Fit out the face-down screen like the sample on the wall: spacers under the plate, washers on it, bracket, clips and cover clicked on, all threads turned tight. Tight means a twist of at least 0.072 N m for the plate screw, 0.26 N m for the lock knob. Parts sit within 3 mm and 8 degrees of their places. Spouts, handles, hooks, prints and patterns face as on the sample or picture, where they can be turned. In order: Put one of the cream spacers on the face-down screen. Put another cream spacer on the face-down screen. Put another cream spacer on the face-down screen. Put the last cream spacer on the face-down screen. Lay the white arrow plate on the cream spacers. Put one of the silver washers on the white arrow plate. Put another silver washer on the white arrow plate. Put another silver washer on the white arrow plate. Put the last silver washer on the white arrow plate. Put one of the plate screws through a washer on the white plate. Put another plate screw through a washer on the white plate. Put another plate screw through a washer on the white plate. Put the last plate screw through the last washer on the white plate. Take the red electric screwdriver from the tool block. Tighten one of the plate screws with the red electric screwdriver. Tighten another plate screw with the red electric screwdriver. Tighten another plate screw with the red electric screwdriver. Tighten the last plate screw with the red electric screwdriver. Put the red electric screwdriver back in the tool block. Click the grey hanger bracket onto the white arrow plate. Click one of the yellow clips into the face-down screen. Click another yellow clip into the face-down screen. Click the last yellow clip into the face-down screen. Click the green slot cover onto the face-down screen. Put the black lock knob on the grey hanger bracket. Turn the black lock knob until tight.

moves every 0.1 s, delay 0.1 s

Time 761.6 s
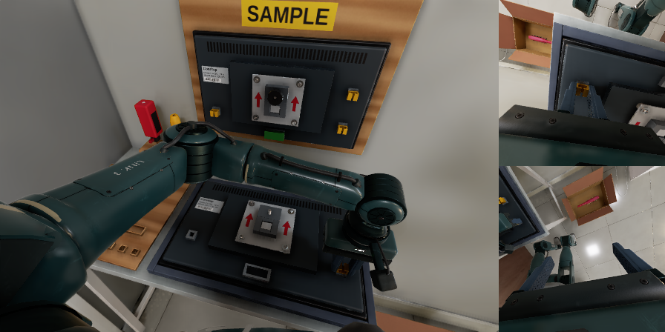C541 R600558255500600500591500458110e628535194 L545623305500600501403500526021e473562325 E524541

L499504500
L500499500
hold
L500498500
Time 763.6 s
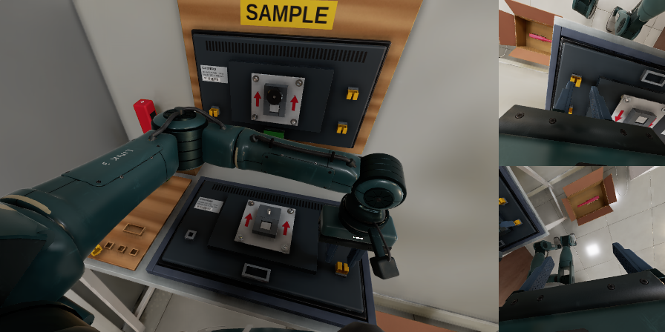C541 R599558255500600500591500458110e627535193 L539613305500600500402500520031e467557327 E524541

L438489508500484501500e440493507
L436493509500483501500e435492502
L435495509499483500500e431494495
L435498509499483500500e429494488
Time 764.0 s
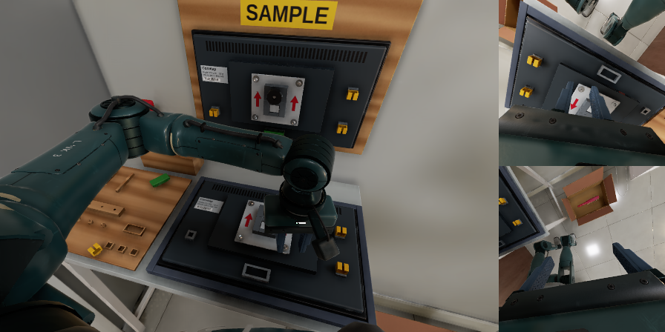C541 R599558255500600500591500458110e627535193 L514608308500600501400500497031e442554330 E524541

L435499508500483501500
L435500508500484501500
L435501507500484501500
L435503507500484501500
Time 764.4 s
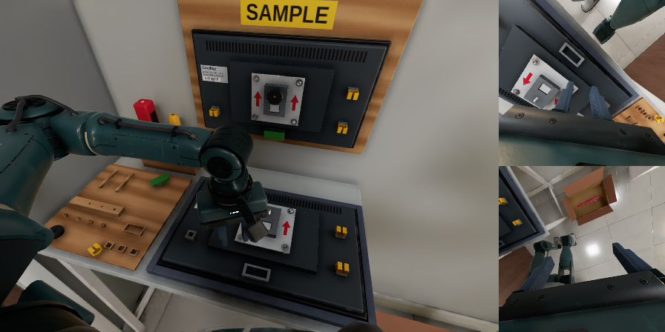C541 R599558255500600500591500458110e627535193 L486607312501600500404501473031e412551322 E524541

L435503507499484501500
L436504506500484500500
L436505505500484500500
L436506505500484501500
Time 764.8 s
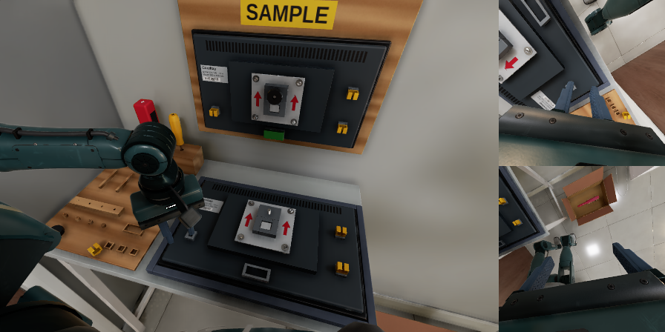C541 R599558255500600500591500458110e627535193 L459608315501600500413501451031e385546300 E524541

L435507505500484501500
L436509505500484501500e479483442
L436511505500484500500e487486448
L440515504500484500500e493490459
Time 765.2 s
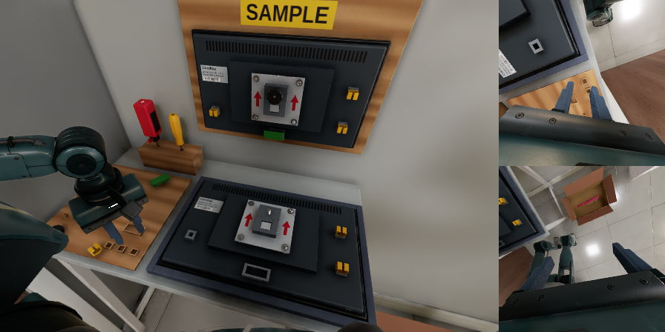C541 R599558255500600500591500458110e627535193 L431612317500600500427500432031e372538274 E524541

L447518503500486501500
L463518503500490501500
L479516502500495500500
L492510501500498500500
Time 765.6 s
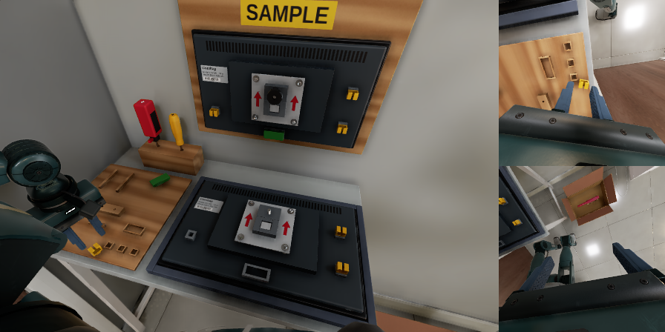C541 R599558255500600500591500458110e627535193 L409619318500600500442500419031e370534261 E524541

L498503500
hold
hold
hold
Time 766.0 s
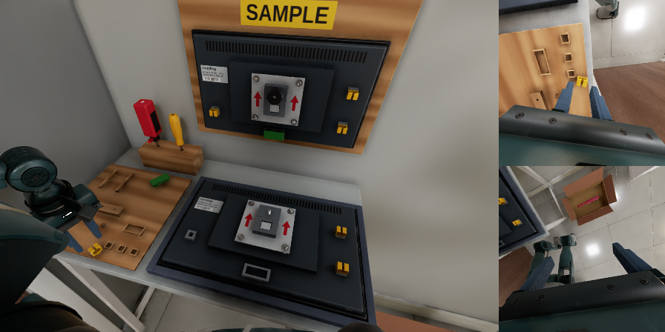C541 R599558255500600500591500458110e627535193 L407621318500600500443500418031e370534261 E524541

hold
hold
L501500500
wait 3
L500505499500499500500
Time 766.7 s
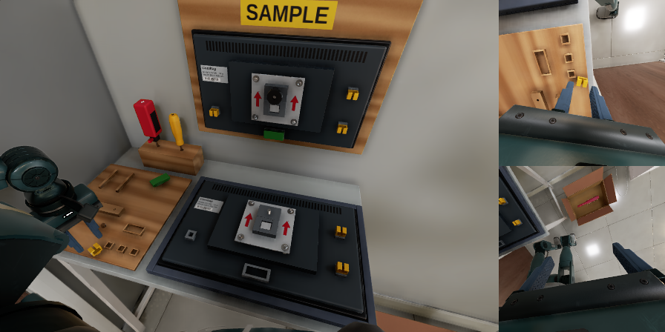C541 R599558255500600500591500458110e627535193 L407621318500600500443500418031e370534262 E524541

L500510499500498500500
L500514500
L500516500
L500515500
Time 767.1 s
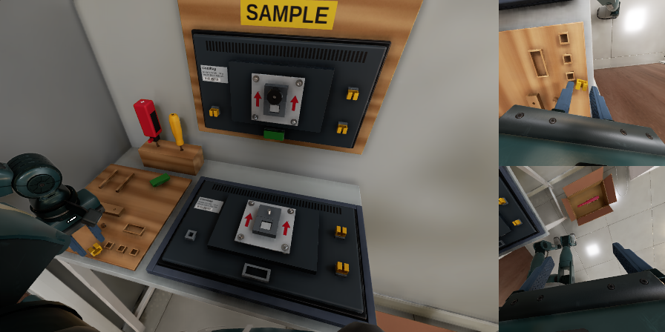C541 R599558255500600500591500458110e627535193 L407626318500600500444500417031e370534263 E524541

L500512500
L500507500
hold
hold
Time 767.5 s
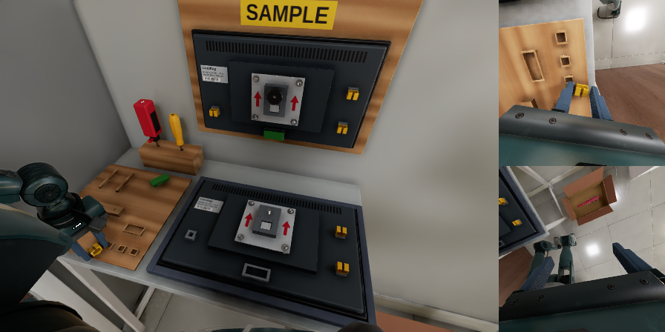C541 R599558255500600500591500458110e627535193 L407630318500600500444500417031e370535266 E524541

L500500500500500500483
hold
hold
hold
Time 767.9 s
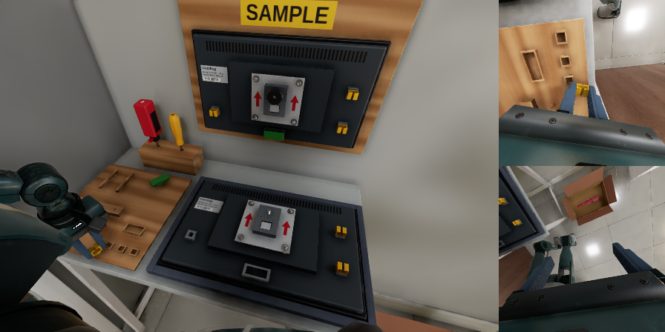C541 R599558255500600500591500458110e627535193 L407630318500600500444500417022e370535266 E524541

hold
L500500500500500500491
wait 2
L500498500
L501495500
L504490501500502500500
L509485501500506500500
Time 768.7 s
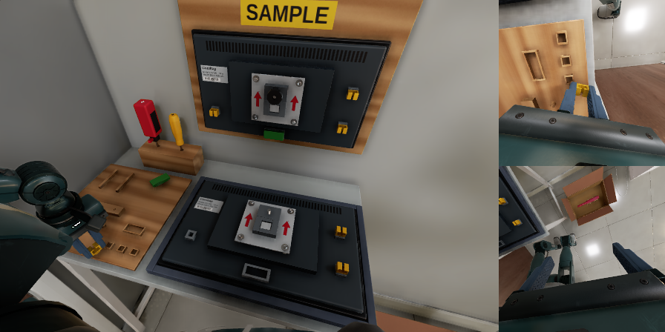C541 R599558255500600500591500458110e627535193 L408628318500600500444500417021e370535266 E524541

L522481503500514500500
L535478504500522500500
L544479506500528500500
L549481506500531500500
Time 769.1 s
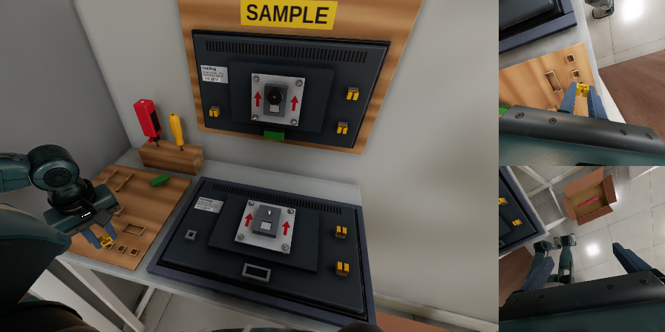C541 R599558255500600500591500458110e627535193 L419620319500600500426500433021e371536268 E524541

L551484507500533500500
L551487507500533500500
L551490507500533500500
L551492507500533499500
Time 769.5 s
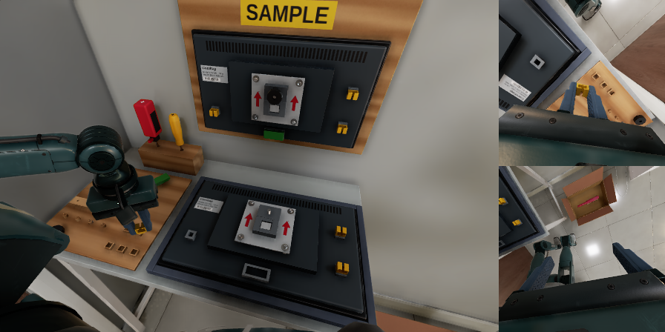C541 R599558255500600500591500458110e627535193 L440613322499600500403499475021e375541284 E524541

L548496506500531499500
L543501505500528500500e530511540
L531506504500520500500e522506528
L517508503500511500500
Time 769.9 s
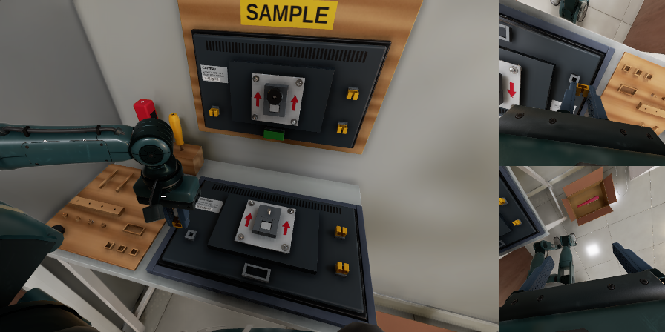C541 R599558255500600500591500458110e627535193 L460612325499600500402499519021e387547303 E524541

L506507501500504499500
L502503500
L500500500500500500500
hold
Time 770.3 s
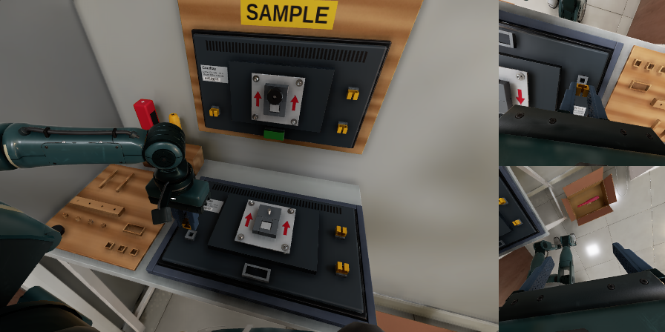C541 R599558255500600500591500458110e627535193 L463615325500600500403500525021e391549307 E524541

hold
L500507500
L499514500500499500500
L499517499
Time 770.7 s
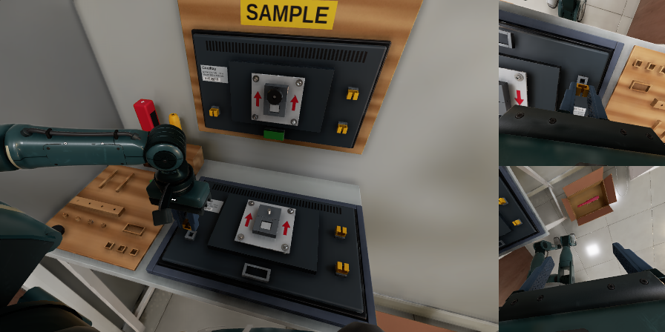C541 R599558255500600500591500458110e627535193 L462617325500600500403500525021e391549307 E524541

L500516499
L500513500
L500509500
L500505500
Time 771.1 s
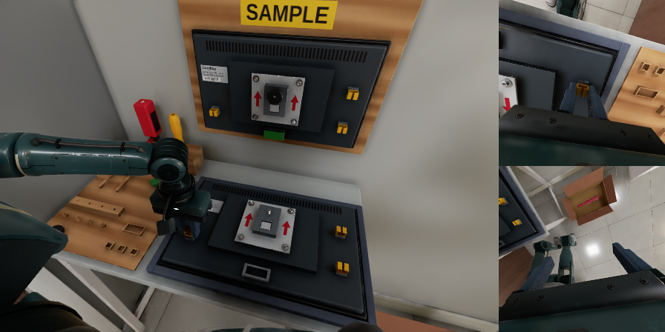C541 R599558255500600500591500458110e627535193 L462623325499600500403500524021e391551308 E524541

hold
hold
L500507500
L500511500
L500514500
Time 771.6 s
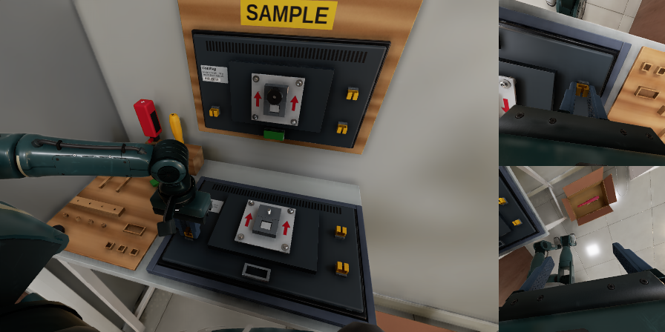C541 R599558255500600500591500458110e627535194 L462623326499600500403499524021e392551308 E524541

L500518500
hold
hold
L500513500
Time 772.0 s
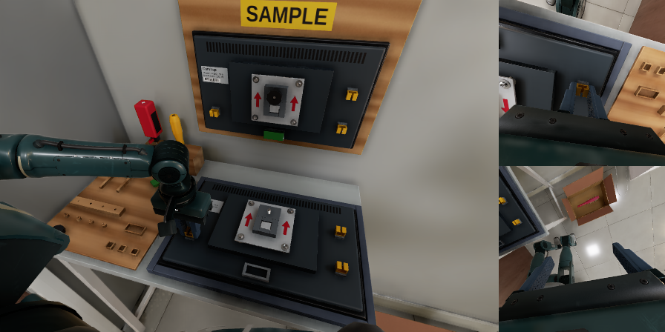C541 R599558255500600500591500458110e627535194 L462623326499600501403499524021e392552309 E524541

L500508500
L500503500
L500499500
L501498500
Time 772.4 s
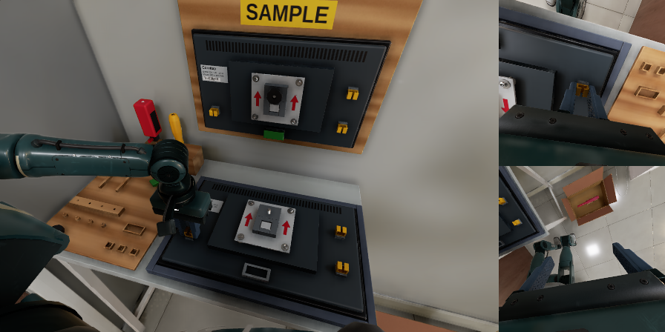C541 R599558255500600500591500458110e627535193 L462623325500600500403500524021e391551308 E524541

hold
hold
hold
L500498500500500500510
hold
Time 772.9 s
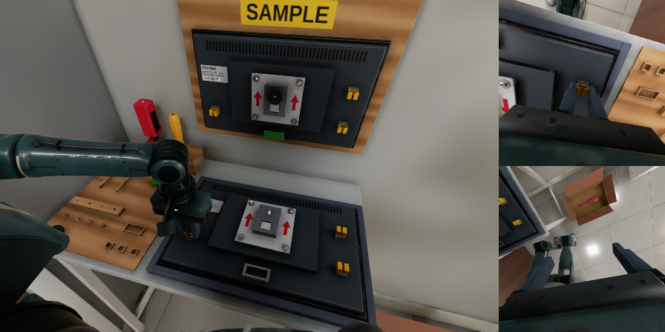C541 R599557255500600500591500458110e627535193 L462623325499600500403499524021e392551307 E524541

hold
hold
hold
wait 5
L498493502500499500500
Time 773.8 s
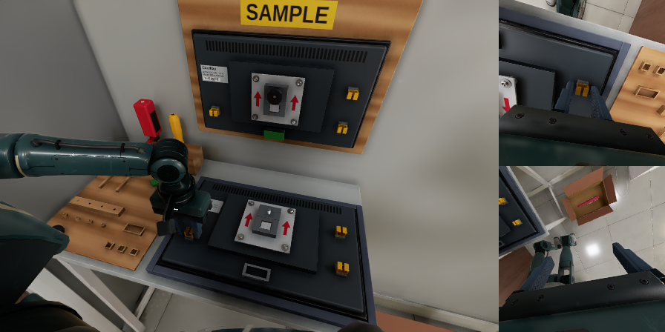C541 R599558255500600500591500458110e627535193 L462622325500600500403499524031e391551307 E524541

L496484506500497500500
L488479518500490500500
L480479530500483500535
L473484540500478500500
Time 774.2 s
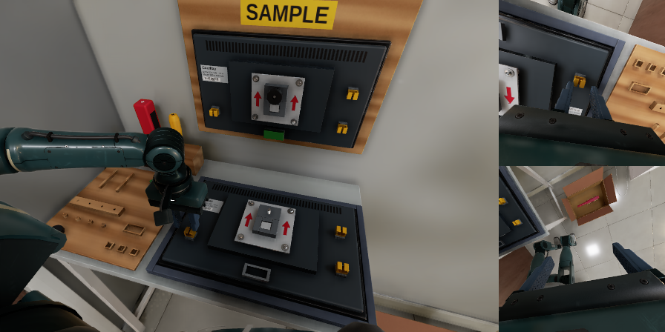C541 R599558255500600500591500458110e627535193 L459616330500600500401500514031e389548305 E524541

L469490547500475500500
L468497549500474500500
L468502549500474500500
L467506549500474500500e506500507
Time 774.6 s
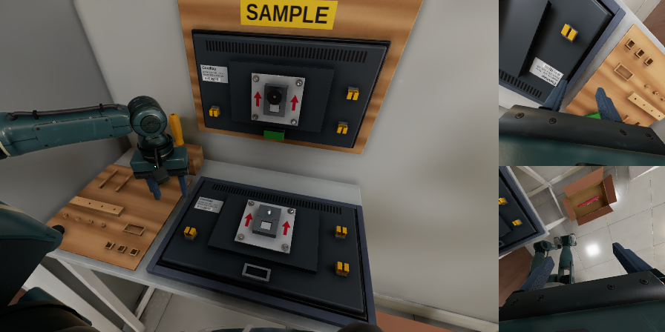C541 R599558255500600500591500458110e627535193 L447612347500600500402500483059e387547304 E524541

L468509548500474500500e509501510
L469513546501475500500e512504513
L473517541501478501500e514506514
L481518529501485501500
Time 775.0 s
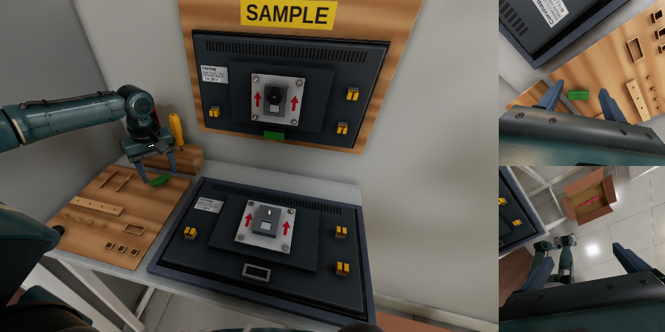C541 R599558255500600500591500458110e627535193 L433616368500600499415500447066e391548307 E524541

L490515516501491500500
L496510506
hold
hold
